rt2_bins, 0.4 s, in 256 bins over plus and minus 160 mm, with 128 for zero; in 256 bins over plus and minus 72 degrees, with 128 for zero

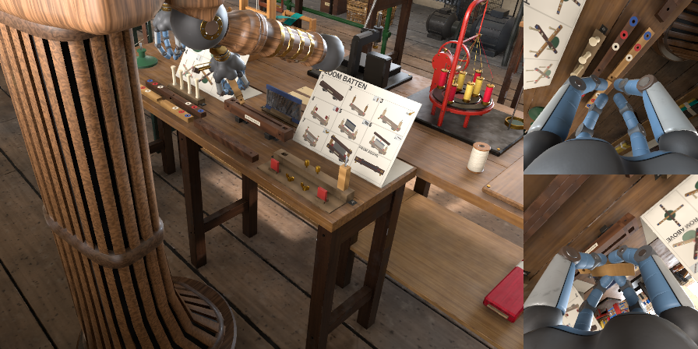R 599 119 1040, 48 12 -87, 88 -1 48, 26, tips 0 -23 175, 19 -11 173, -3 22 174, -18 13 172. L 594 449 1092, 0 0 -100, -30 -95 0, 23, tips 0 22 179, 21 0 178, 0 -21 178, -21 0 178. Base. Camera -672 -1019 1821, 64 51 -57, 63 -78 1

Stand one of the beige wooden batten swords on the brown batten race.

0 143 149 129 152 107 99 241 128 128 128 128 128 128 128 128 128 128 128 128 128 128 128 128 128 128 224 128 128 128 128 128 128 128 128 128 128 128 128 128 128 128
